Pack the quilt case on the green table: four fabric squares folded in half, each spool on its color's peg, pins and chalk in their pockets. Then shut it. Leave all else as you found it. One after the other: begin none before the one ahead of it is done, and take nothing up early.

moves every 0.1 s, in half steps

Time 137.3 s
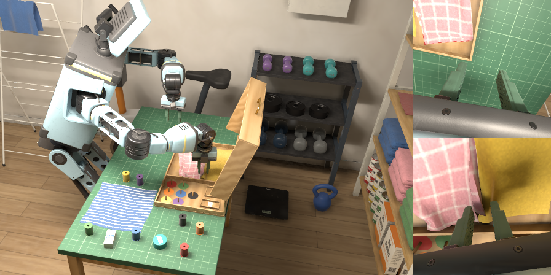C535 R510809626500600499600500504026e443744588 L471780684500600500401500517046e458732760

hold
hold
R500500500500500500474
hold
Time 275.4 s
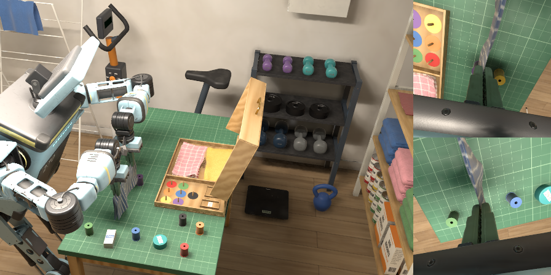C535 R428776551509600499598491484002e405728476 L434776595510600499402510516002e438726673

R527448496498500487500 L527448496497500488500e496466500
R517470498 L517468498499500494500e497478504
R506490499 Le499490498
hold
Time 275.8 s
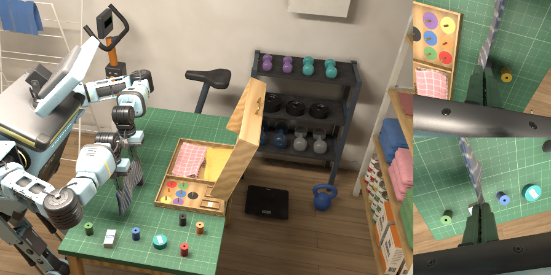C535 R431771551513599498598486484002e405724477 L437771595514599498402514516002e437721673

hold
hold
B500501500
B500504500
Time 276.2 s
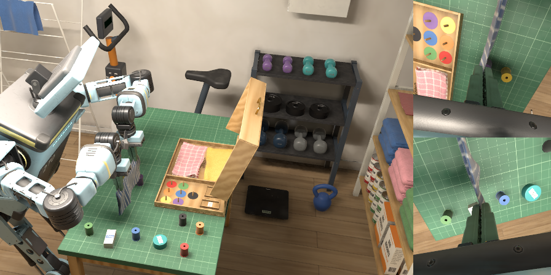C535 R431771551514599498598486484002e405724477 L437771595514599498402514516002e437721673

B501507500
B501511500
B502515500
B502518500
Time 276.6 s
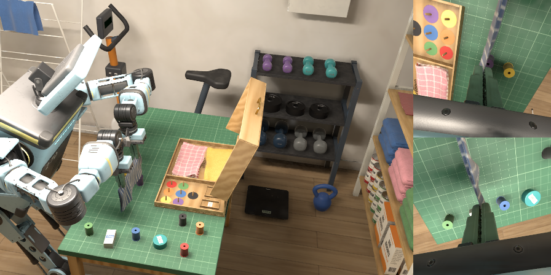C535 R432771556513599498598486484002e406724481 L438771600514599498402514516002e438721677

B502521500
B502524500
B503527500
B504530500
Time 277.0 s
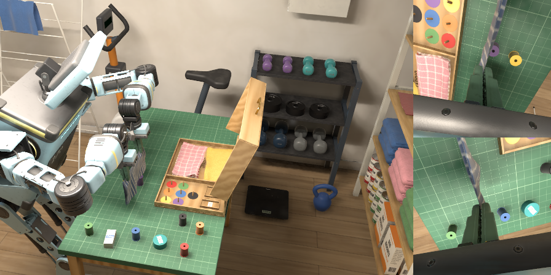C535 R435771567514599498598486484002e409724491 L441771611514599498402514516002e441721688

B504532500
B503534500
B503535500
B504537499
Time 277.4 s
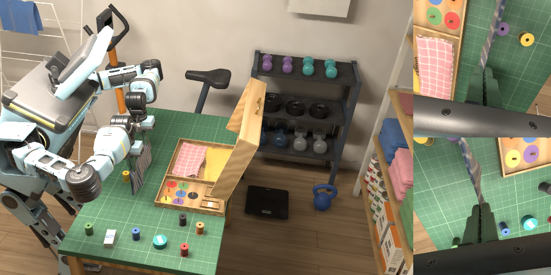C535 R439771581513599498598486484002e413724505 L445771626514599498402514516002e445721702

B504538499
B504538500
B504538500
B504538500
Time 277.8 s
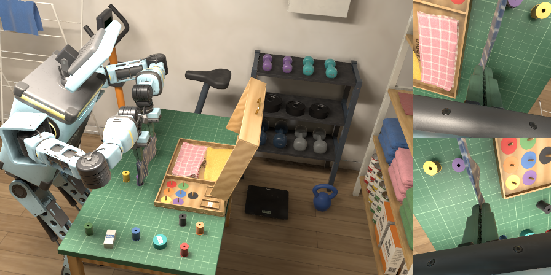C535 R444771598513599498598486484002e417724522 L450771642514599498402514516002e450721718

B504537500
B504536500
B504535500
B503534500
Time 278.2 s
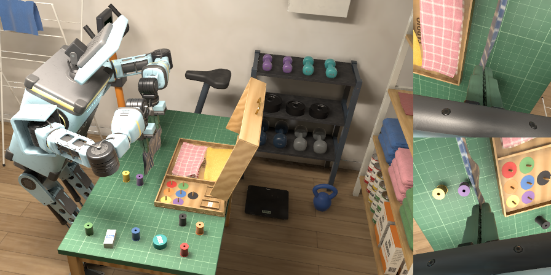C535 R448771613513599498598486484002e421724537 L454771658514599498402514516002e454721734

B503532500
B503529500
B503527500
B503524500
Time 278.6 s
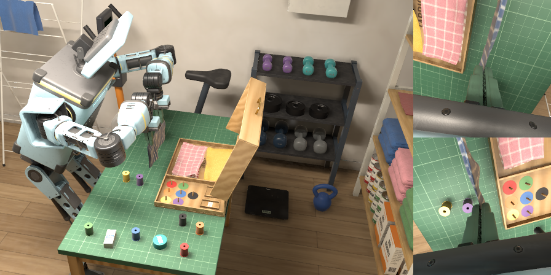C535 R451771626513599498598486484002e425724550 L458771670514599498402514516002e458721747

B502521500
B502518500
B502515500
B501511500
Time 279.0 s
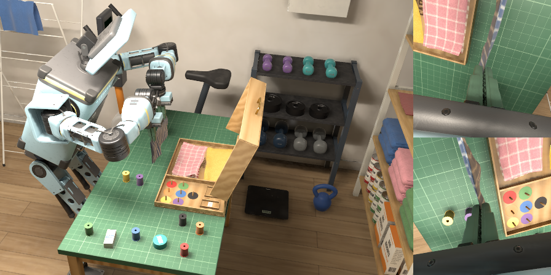C535 R453771632513599498598486484002e427724558 L459771677514599498402514516002e460721755

B501508500
hold
hold
hold
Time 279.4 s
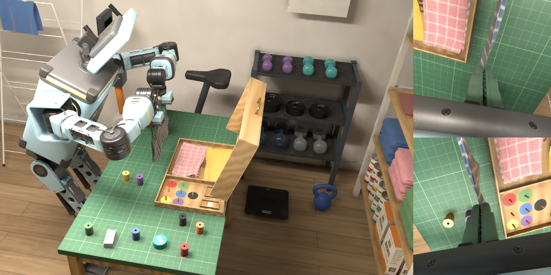C535 R454771634513599498598486484002e428724560 L460771679514599498402514516002e460721757

hold
hold
hold
R530502497499500494500 L530502499500500496500
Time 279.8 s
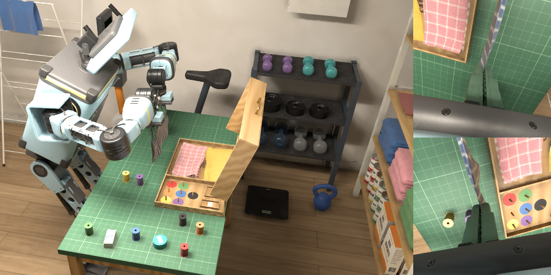C535 R455771634514599498598486484002e428724560 L461771678514599498402514516002e460721757

R560504495497500490500 L560504495499500489500
R573506494497500490500 L571504494498500487500
R573506494498500487500 L570504497497500488500
R571504494497500486500 L569504495497500488500
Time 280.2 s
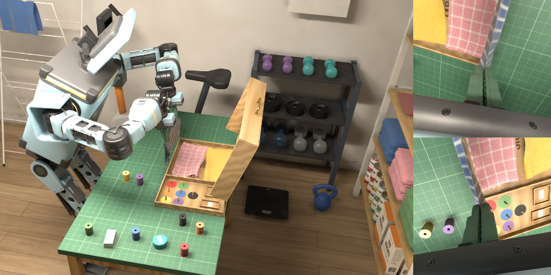C535 R468772633521598497596479484002e429726562 L474772677521598496404522516002e461723757

R570504493498500487500 L569502495499500489500
R570506493498500487500e509500514 L569502495499500489500
R570506493498500487500e511498517 L571504494498500487500
R570506493497500486500e511502517 L569508495498500487500
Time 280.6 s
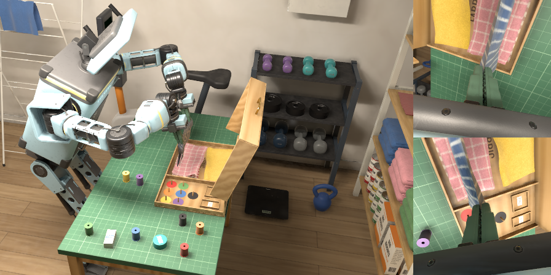C535 R485773631530595495594469485002e431726565 L491773676530595495406531516002e461724755

R568508489498500487500e511506517 L567508492498500487500
R567510487497500488500e511508517 L566508490498500487500
R567510487498502487500e511508517 L568508489498500487500
R568510489498500487500e507504514 L569510491498500487500
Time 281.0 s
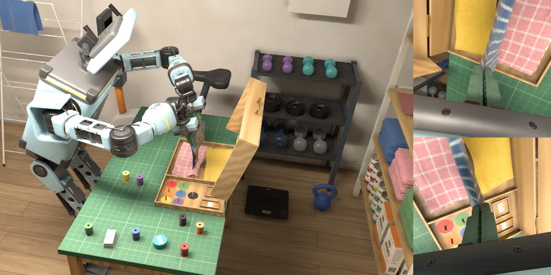C535 R500775629538592494591461485002e434728569 L506775673538592494409539515002e462726752

R567508487498500487500 L567508492498500487500
R567508487498500487500 L566508490498500487500
R565512488497500488500 L564510491498500487500
R557510490497502488500 L556508493497500490500
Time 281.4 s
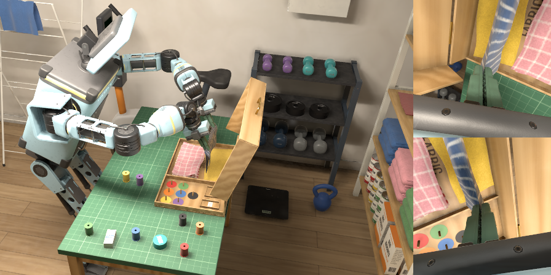C535 R515777627546589493588454486002e436729574 L520777671546588492413547515002e463728747

R547508491497502490500 L547508495498498492500
R540506491498500492500 L542508495498498492500
R540508491498500492500 L542508495500500491500
R540508491498500492500 L541508493500500491500
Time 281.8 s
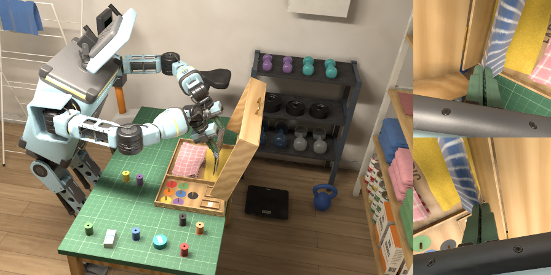C535 R524778625551586492585448487002e438731578 L530779669551586492416552514002e464730742

R539508492498500492500 L538506495498500492500
R524504495499502494500 L523502498
R507502496 L507500501
L501500502
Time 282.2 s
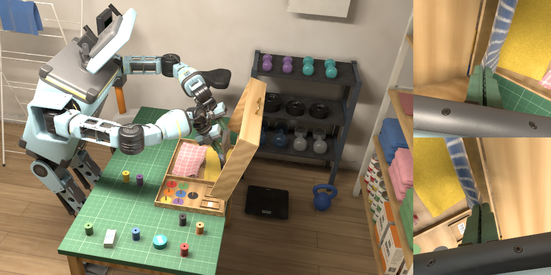C535 R528779624554584491583446486002e439733580 L534779669554584491417554514002e464731740

hold
hold
hold
hold
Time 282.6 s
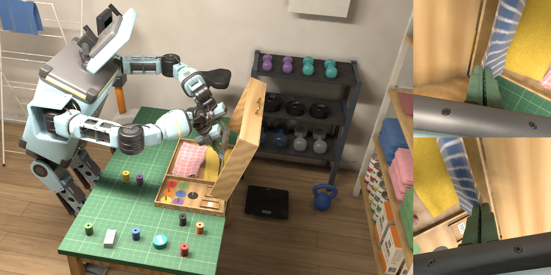C535 R528779624554584491583446486002e439733580 L534779669554584491417554514002e464731740

hold
hold
hold
hold
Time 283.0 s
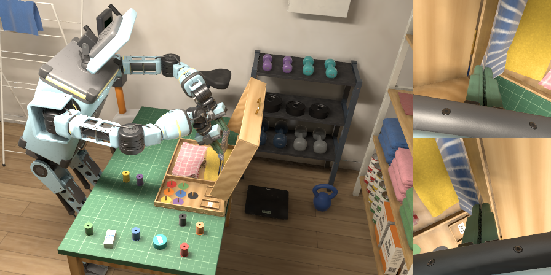C535 R528779624554584491583446486002e439733580 L534779669554584491417554514002e464731740

hold
hold
hold
hold
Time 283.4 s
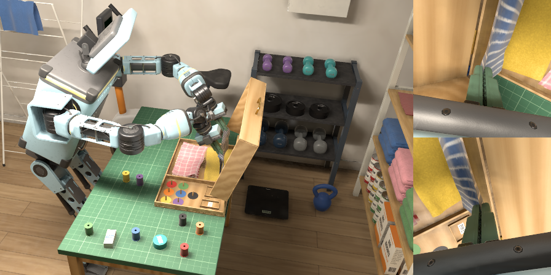C535 R528779624554584491583446486002e439733580 L534779669554584491417554514002e464731740

hold
hold
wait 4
R512506497499500498500 L513504500501498497500
R526510494498500496500 L526510498500498496500
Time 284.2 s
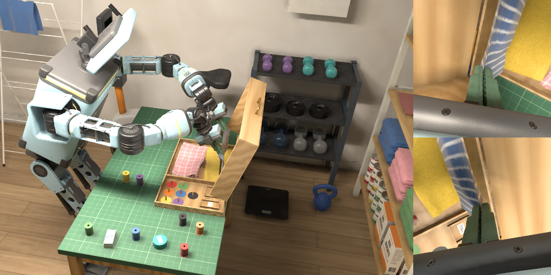C535 R528779624554584491583445486002e439733581 L534779669554584491417555514002e464731739

R532514493500500496500 L531514496500500496500
R532512493500500496500 L531512496
R524512495498502496500 L524510499499500498500
R515510495 L517510498
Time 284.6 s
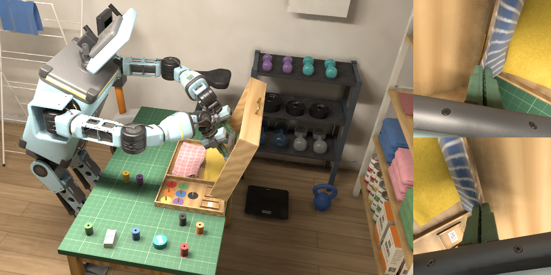C535 R536782623556582491581443487002e440735585 L541782668556582490419557514002e464733735

R512512497 L513510500
R512512497 L512512501
R507514496 L507514501
R501516497e500500500 L501514502
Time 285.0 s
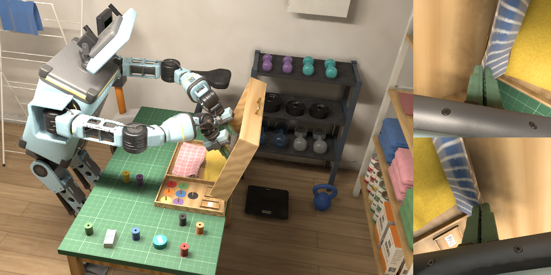C535 R538784623557582491581443487002e441737587 L544784667556582490419557513002e464735733

R496516497 L498514501
R495514498 L496514502
R491516500500500500500 L490514503
R485516501 L487516504
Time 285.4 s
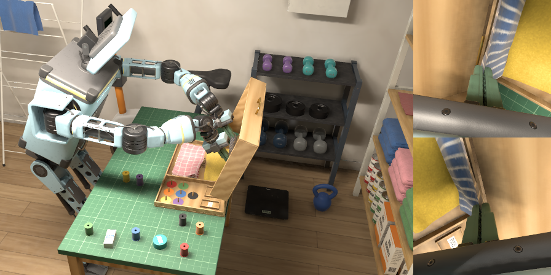C535 R537788623557582491581442487002e441737586 L543787667556582490419557514002e464736734

R482516500 L485516505
R480518501 L480518505
R473524504 L474524506e499502521
R466530503 L468530507
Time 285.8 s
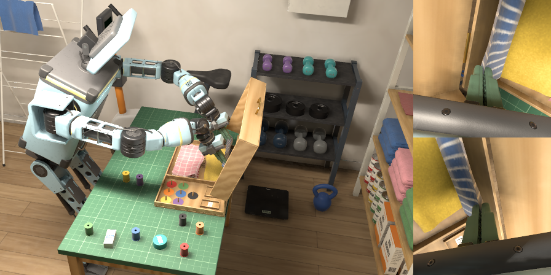C535 R533792624557582491581442487002e439739583 L538792668556582490419557514002e464738737

R463534502 L465532506
R462534505 L463534507
R462534505 L464534509
R462534505 L464534509
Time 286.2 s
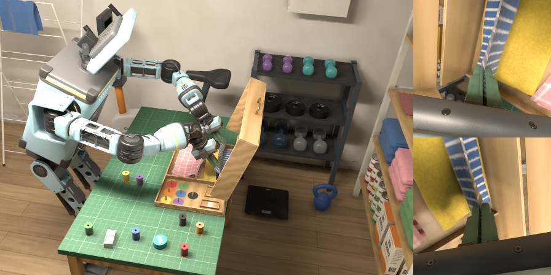C535 R525799625557582491581442487002e437743578 L531799669556582490419557514002e464740742

R464532504 L463532507
R464530504e493506486 L465528506
R464528504 L465528506
R465526506 L466528508
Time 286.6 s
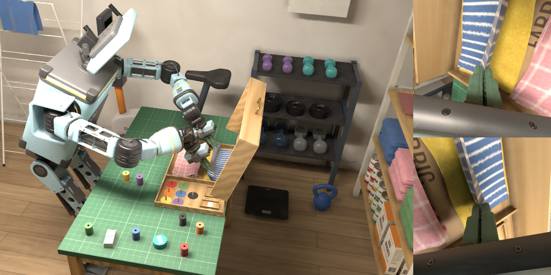C535 R517806626557581491580442487002e435745574 L523806671556582490419557513002e463743746

R464528504 L466526508
R468526502 L467526505
R481516502 L479516503
R494506501
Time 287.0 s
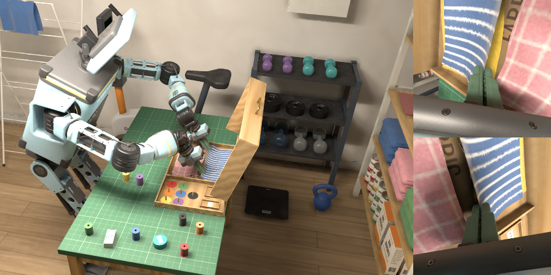C535 R511811627557582491580442487002e434748572 L516811672556582490419557513002e462746748

hold
hold
R499498498501500502510 L501498502501500497507
R499496498501500502512 L501498502501500497512
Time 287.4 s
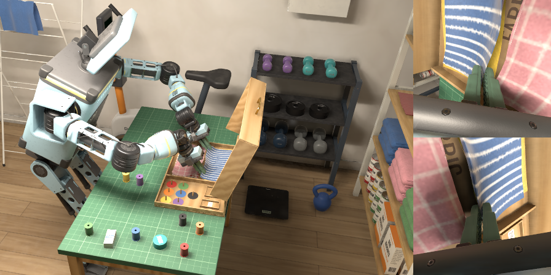C535 R510811627556582491581443487005e434748572 L516811672557582491419558513006e462746748

R502496499 L500498500500500500500
R499496503 L499496498
R490490503 L491490500
R481486502 L481486502
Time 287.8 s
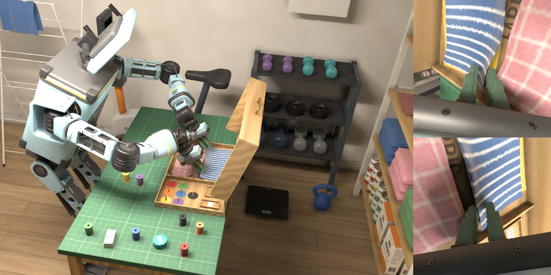C535 R509809627556582491581443487014e434747571 L515809672557582491419558514014e462745749

R478484504 L475484503
R474482506500500500509 L473482504501500502509
R468468507501500506500 L469468504501500506500
R461454506502500513515 L461456506502500513507e501468511
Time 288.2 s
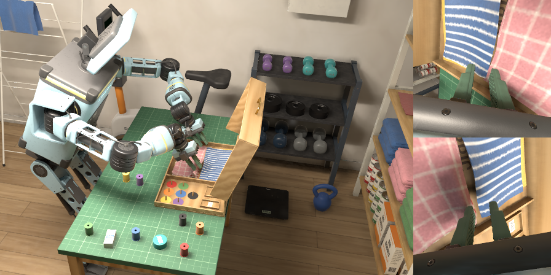C535 R504805628555583491582444486023e432745569 L510805673555583491418556514023e462743752

R457446508501500515500 L456448506503500516500e501460511
R456450506502500517510 L455448504502500517507e500464509
R454458491503500521500 L452454497502500519500
R450460475504500522510 L446460491503500521506
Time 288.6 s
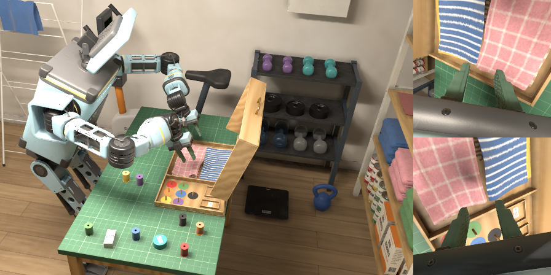C535 R492793628542591493589458485047e431738565 L498793674542590493411543515043e462735754

R447466468503500525500 L444462485504500522500
R448464470503500525510 L444460485504500522507
R448464470505500524500 L444460485503498521500
R451466473504500522500e480476472 L448464485502498519500
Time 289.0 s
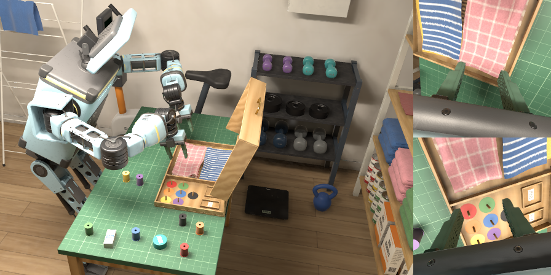C535 R481785621525597496595475484060e426734558 L485784670528596495405528515050e463730751

R470480484503500514500 L469478491502500513500
L490492498
hold
hold
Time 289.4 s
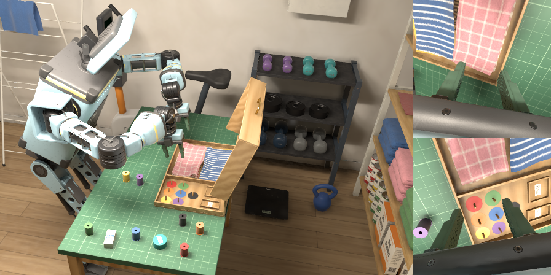C535 R478783620521598497596479484060e425731556 L483782670524597496404524516050e463729749

hold
hold
R499500498
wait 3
R468506498502514504500
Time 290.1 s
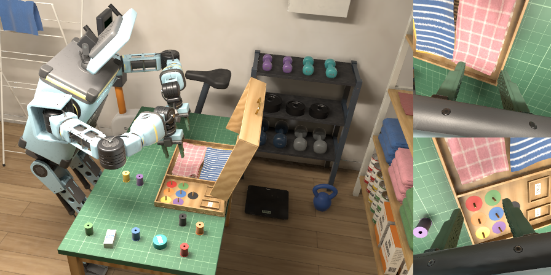C535 R478783620521598497596479484060e425731556 L483782670524597496404524516050e463729749

R433512495504526507497
R420514495504530509500
R420514495505532511500
R420514496505532511500e477504476
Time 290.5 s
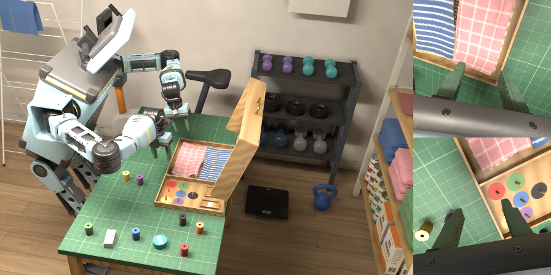C535 R462786619515599496592485463057e420734551 L483782670524597496404524516050e463729749

R420514495504532509500
R422514496504532509500
R420514496507532510497
R420512496507530510500
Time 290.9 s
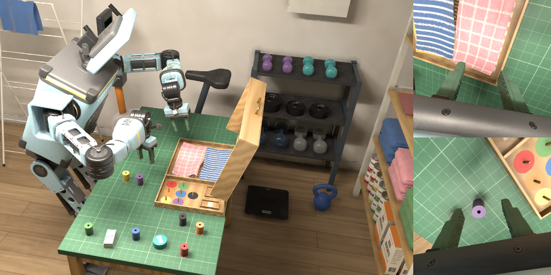C535 R445789618508600498580493441054e415736546 L483782670524597496404524516050e463729749

R424516495504530509500
R434522497502528508500
R445530498502524508500e483514488
R450534498503522505500e484512490
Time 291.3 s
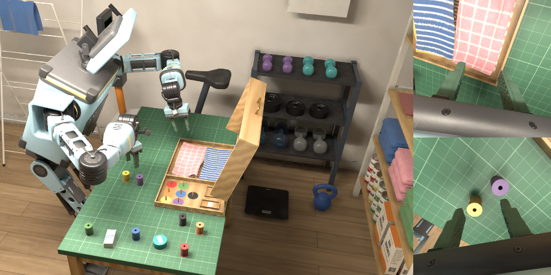C535 R430794617502600499566498425054e410739542 L483782670524597496404524516050e463729749

R453532499502522504500e485518492
R470518499
R491504500501504502500
hold
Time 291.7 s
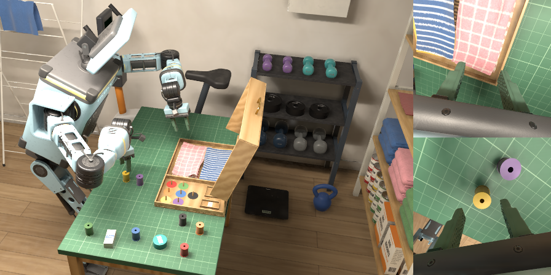C535 R423799617500600500558500419054e407741541 L483782670524597496404524516050e463729749

R503500501
R503504501500498500497
R500520500
R497536499500500500497
